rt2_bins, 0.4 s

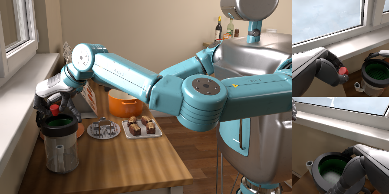R 732 -152 884, -2 53 -85, 100 6 1, 96, tips 16 -22 118, 21 114 119, 4 113 122. L 722 13 997, 1 -50 -87, -100 -1 0, 19, tips 16 -29 124, 21 -65 125, 4 -62 125. Base. Camera 626 791 1269, -20 -93 -30, -98 21 2

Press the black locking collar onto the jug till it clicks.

0 129 128 116 128 128 128 0 128 128 128 128 128 128 128 128 128 128 128 128 128 128 128 243 128 128 128 128 128 128 128 128 128 128 128 128
